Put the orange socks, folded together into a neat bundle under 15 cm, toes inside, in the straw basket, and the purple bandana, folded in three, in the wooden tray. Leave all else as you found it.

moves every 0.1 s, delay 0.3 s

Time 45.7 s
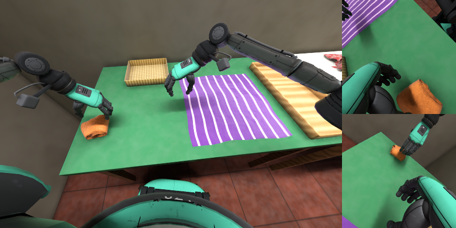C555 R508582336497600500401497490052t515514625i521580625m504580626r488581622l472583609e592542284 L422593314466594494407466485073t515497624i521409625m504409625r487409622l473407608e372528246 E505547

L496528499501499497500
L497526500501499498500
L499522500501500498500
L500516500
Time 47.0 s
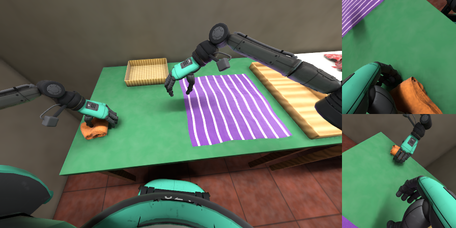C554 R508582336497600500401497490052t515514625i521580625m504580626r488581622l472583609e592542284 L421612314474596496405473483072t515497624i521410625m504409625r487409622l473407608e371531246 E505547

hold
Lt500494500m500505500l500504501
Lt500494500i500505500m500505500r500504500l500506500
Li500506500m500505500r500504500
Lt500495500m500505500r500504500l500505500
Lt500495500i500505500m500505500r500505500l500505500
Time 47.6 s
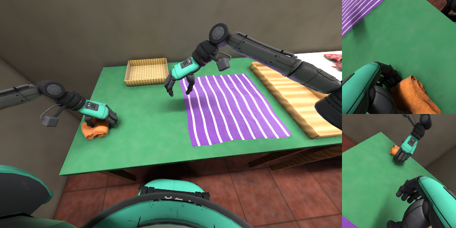C555 R508582336497600500401497490052t515514625i521580625m504580626r488581622l472583609e592542284 L421612314474596496405474483065t515493624i521413625m504413625r487412622l473411609e371531246 E505547

Lt500495500i500505500m500505500r500505500l500505500
Lt500495500i500505500m500505500r500505500l500505500
Li500505500m500505500r500505500l500505500
L500500500t500496500i500505500m500505500r500505500l500505500
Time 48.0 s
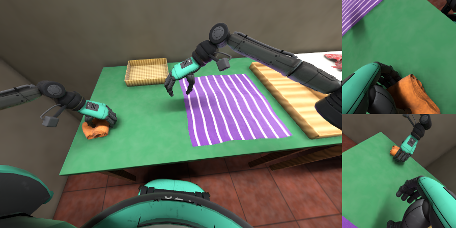C555 R508582336497600500401497490052t515514625i521580625m504580626r488581622l472583609e592542284 L421612314473596495405473483054t515489624i521419625m504420625r487417622l473418609e372531246 E505547

Lt500496500i500505500m500505500r500506499l500505500
Lt500495500i500505500m500505500r500506499l500505500
Li500504500m500505500r500506500l500505500
Lt501495500i500505500m500505500r500505500l500505500
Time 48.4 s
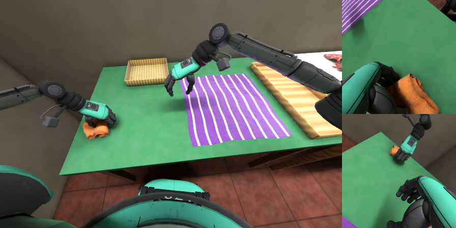C555 R508582336497600500401497490052t515514625i521580625m504580626r488581622l472583609e592542284 L421612313473596495405473483045t515486624i521425625m504426625r487423622l473425609e372531246 E505547

Lt501494500i500505500m500505500r500505500l500505500
Li500505500m500505500r500505500l500505500
Lt500494500i500505500m500505500r500505500l500505500
Lt500493500i500505500m500505500r500505500l500505500
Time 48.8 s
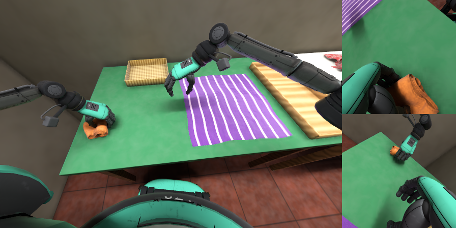C555 R508582336497600500401497490052t515514625i521580625m504580626r488581622l472583609e592542284 L421612313473596495405473483037t515483624i521430625m504431625r487431622l473431609e372531246 E505547

Lt500493500i500505500m500505500r500505500l500505500
Lt500492500i500505500m500505500r500505500l500505500
Lt500497499i500506500m500505500r500505500l500505500
Li500506500m500506500r500505500l500505500
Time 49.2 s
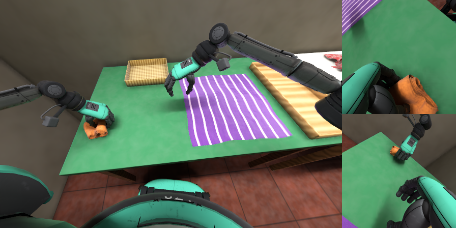C555 R508582336497600500401497490052t515514625i521580625m504580626r488581622l472583609e592542284 L421612313473596495405473483029t515481625i521436626m504437625r487436622l473437609e372531246 E505547

Li500507499m500506499r500505500l500505500
Li500508499m500506499r500505500l500505500
Li500508499m500506499r500505500l500505500
Lm500506500r500506500l500505500
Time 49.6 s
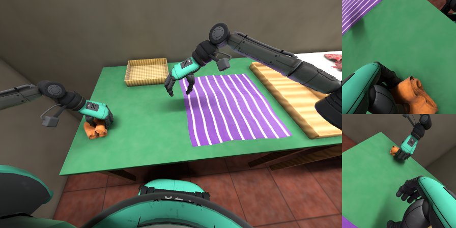C555 R508582336497600500401497490052t515514625i521580625m504580626r488581622l472583609e592542284 L421612314473596495405473483024t515481625i521440626m504442626r487442622l472443609e372531246 E505547

Li500507499m500506500r500506500
Li500506499m500506500
Lt502477496i499510496m501505497
Lt504460488i497518492m501509494
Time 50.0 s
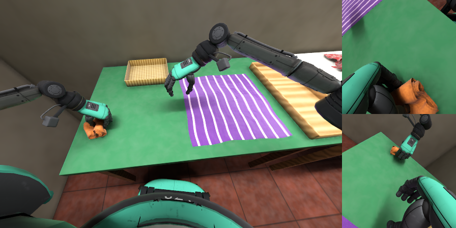C555 R508582336497600500401497490052t515514625i521580625m504580626r488581622l472583609e592542284 L421612314473596495405473483020t515482625i521447626m504447626r487448622l472449609e372531246 E505547

Lt506448478i497523488m502512492
Lt506449478m501513493
L499501500i496522488
Lt506450477i497523487
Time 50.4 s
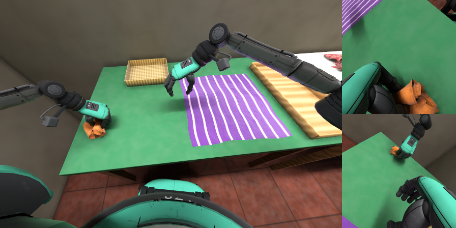C555 R508582336497600500401497490052t515514625i521580625m504580626r488581622l472583609e592542284 L421612314473596495405473483012t515480625i521453624m504452625r487452622l472451609e372531246 E505547

L498502500m501513493
L498503499t506450477
L498503499
hold
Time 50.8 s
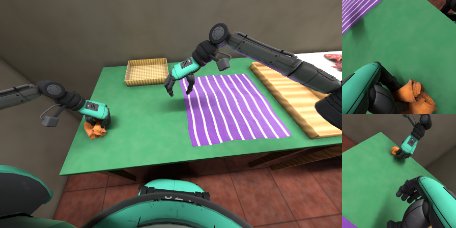C555 R508582336497600500401497490052t515514625i521580625m504580626r488581622l472583609e592542284 L420612314473596495405472483010t515477625i521452625m505452625r487452622l472451609e372531246 E505547

L497503499
hold
L497503499
hold
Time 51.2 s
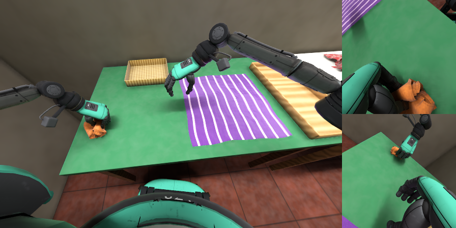C555 R508582336497600500401497490052t515514625i521580625m504580626r488581622l472583609e592542284 L420612314473596496405473483009t515475625i521451625m504451626r487451622l472451609e371531246 E505547

L497504499
L496504499
L496504499
L496504499
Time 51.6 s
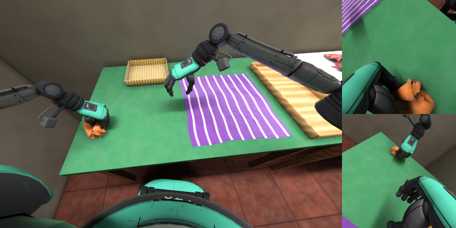C555 R508582336497600500401497490052t515514625i521580625m504580626r488581622l472583609e592542284 L419612313473596496405473483009t515475625i521451625m504451626r487451622l472451609e371530246 E505547

hold
L496505499
L496505499
L496505499
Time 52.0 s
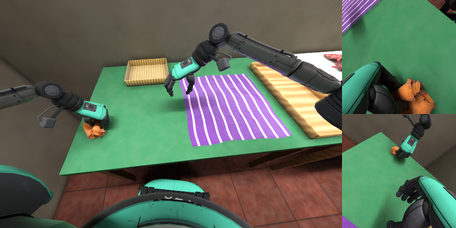C555 R508582336497600500401497490052t515514625i521580625m504580626r488581622l472583609e592542284 L418612313473596496405473483009t515475625i521451625m504451626r487451622l472451609e371529246 E505547

L496505499
L496505499
L495506499
hold
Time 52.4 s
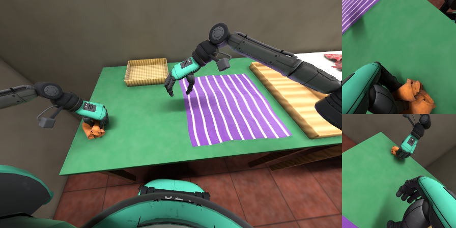C554 R508582336497600500401497490052t515514625i521580625m504580626r488581622l472583609e592542284 L418612313473596496405473483009t515475625i521451625m504451626r487451622l472451609e371529246 E505547

L496506499
L495504499
L493499498500499498500
L492492498500499494500
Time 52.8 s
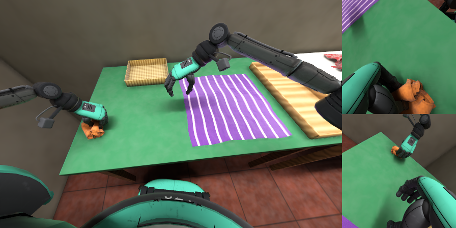C554 R508582336497600500401497490052t515514625i521580625m504580626r488581622l472583609e592542284 L417613313473596496405473483009t515475625i521451625m504451626r487451622l472451609e371528246 E505547

L492483498501498491500
L492476499502497490500
L492473499502497491500
L493477499502498492500r501502499
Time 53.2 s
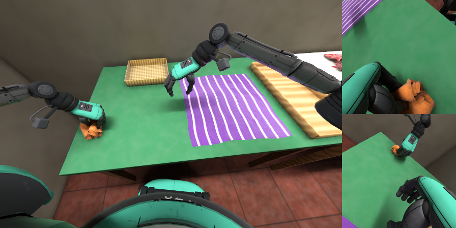C555 R508582336497600500401497490052t515514625i521580625m504580626r488581622l472583609e592542284 L416611312475597496405475482009t515475625i521451625m504451626r487451622l472451609e371524244 E505547

L495485499502499494500
L497492500501499497500
L499497500
hold
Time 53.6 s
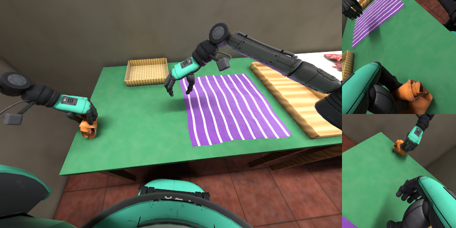C555 R508582336497600500401497490052t515514625i521580625m504580626r488581622l472583609e592542284 L413601312490599498403490478009t514474625i521450625m504450626r487451623l472451609e372514239 E505547

hold
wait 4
L501497503500499498500
L501492507501497496500
L501485513503495493500
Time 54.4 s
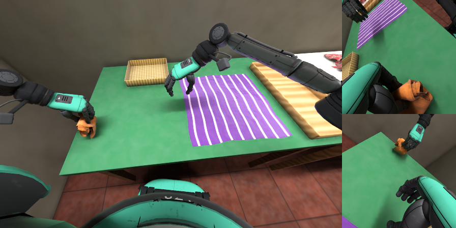C555 R508582336497600500401497490052t515514625i521580625m504580626r488581622l472583609e592542284 L412599312493600499403493477009t514474625i521450625m504450627r487451623l472451609e373512238 E505547

L502479519504493490500
L502474525505491488500
L502471527506490487500
L502470528506490486500m502515491
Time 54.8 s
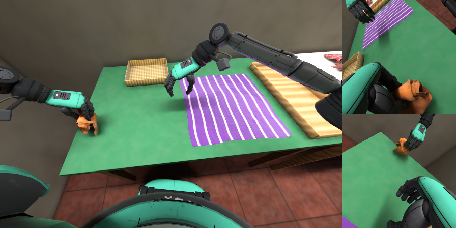C555 R508582336497600500401497490052t515514625i521580625m504580626r488581622l472583609e592542284 L413595315499600500404499473009t514474625i521450626m504450627r487451623l472451609e372513237 E505547

L503471529506489486500
L505474531506488488500
L508478533506487490500t507452477
L512485537504486492500
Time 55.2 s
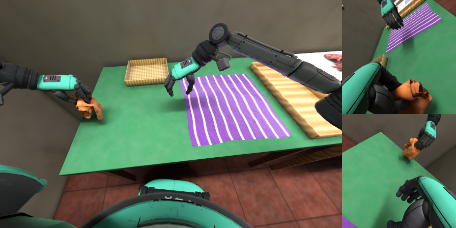C555 R508582336497600500401497490052t515514625i521580625m504580626r488581622l472583609e592542284 L414583327517598509410519460009t514474625i521450626m504450627r487451623l472451609e372516237 E505547

L516491542503484495500
L519497545502483498500
L521499547501482499500
L522499548501481499500
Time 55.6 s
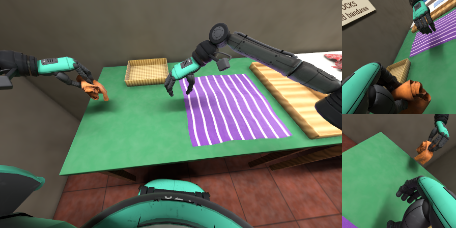C555 R508582336497600500401497490052t515514625i521580625m504580626r488581622l472583609e592542284 L418574342529593521423536446009t513473625i521450626m503450627r487450623l472451609e371522241 E505547

L522499549502481500500
L522499549502481500500
L523499549502480500500
L523499548502480500500
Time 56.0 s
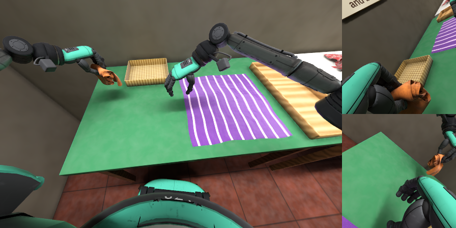C555 R508582336497600500401497490052t515514625i521580625m504580626r488581622l472583609e592542284 L427573363525593528441538429009t512473624i521450626m502450627r487450623l472451609e374539254 E505547

L523500548502481500500r502508496
L522500549501481501500
L522500549501481501500
L522500549501480501500
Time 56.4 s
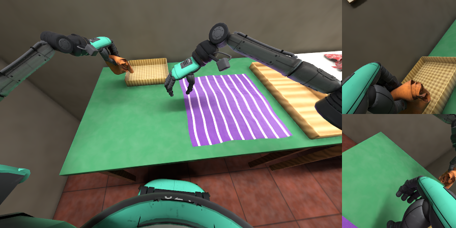C555 R508582336497600500401497490052t515514625i521580625m504580626r488581622l472583609e592542284 L437573384516592535463539416009t511473624i521450625m502450627r487450623l472451609e385551271 E505547

L522501548501480501500e553495538
L520500543501482501500
L517499537502485501500
L513500526502489501500
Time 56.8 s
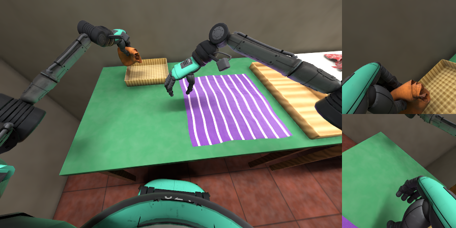C555 R508582336497600500401497490052t515514625i521580625m504580626r488581622l472583609e592542284 L446573406506592539487539409009t510474624i521450625m502450627r488451622l472451609e405555289 E505547

L508500516501493501500
L502499507
L500499502
L499500500501499500500
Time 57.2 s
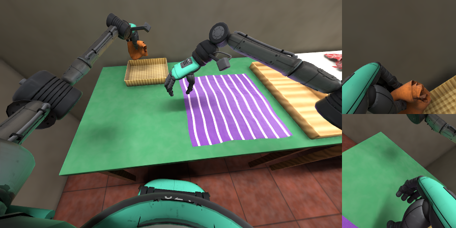C555 R508581336497600500401497490052t515514625i521580625m504580626r488581622l472583609e592542284 L453573421498592540505540408009t510474624i521450625m502450627r488451622l472451609e426550301 E505547

hold
hold
hold
hold
